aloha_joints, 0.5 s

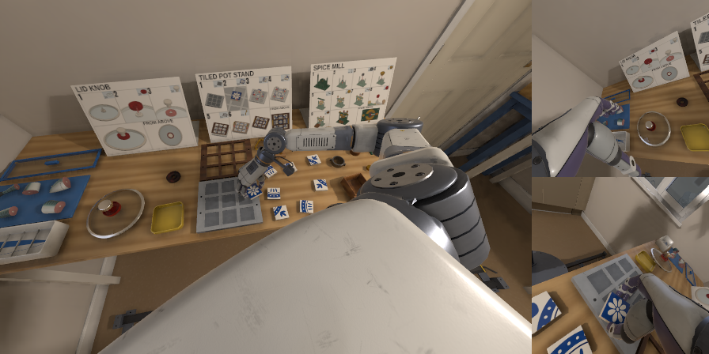R joints 38 61 -63 112 89 -53 -50, 402 -186 65, -1 0 -100, 6 100 0, 48, tips 15 15 125, 24 78 125, 7 78 125, -10 43 56, -22 42 51. L joints 91 60 -58 113 74 -97 47, 522 275 448, 0 0 -100, -100 0 0, 96, tips 15 12 123, 21 -106 124, 4 -106 125, -13 -107 122, -28 -104 102. Torso joints 783. Base. Head -35 57. Camera 107 -40 661, 44 -31 -84, -57 -82 0
[1.594, 1.047, -1.007, 1.976, 1.300, -1.694, 0.827, 1.00, 0.015, 0.012, 0.123, 0.021, -0.106, 0.124, 0.004, -0.106, 0.125, -0.013, -0.107, 0.122, -0.028, -0.104, 0.102, 0.657, 1.058, -1.104, 1.952, 1.549, -0.930, -0.879, 0.50, 0.015, 0.015, 0.125, 0.024, 0.078, 0.125, 0.007, 0.078, 0.125, -0.010, 0.043, 0.056, -0.022, 0.042, 0.051, 0.783, 0.000, 0.000, 0.000, -0.611, 0.998]

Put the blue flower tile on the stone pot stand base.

[1.594, 1.047, -1.007, 1.977, 1.300, -1.694, 0.828, 1.00, 0.015, 0.012, 0.123, 0.021, -0.106, 0.124, 0.004, -0.106, 0.125, -0.013, -0.107, 0.122, -0.028, -0.104, 0.102, 0.643, 0.821, -1.128, 1.950, 1.026, -0.881, -0.182, 0.34, 0.016, 0.027, 0.123, 0.023, 0.072, 0.125, 0.006, 0.072, 0.124, -0.010, 0.043, 0.056, -0.022, 0.042, 0.050, 0.783, 0.000, 0.000, 0.000, -0.610, 0.998]
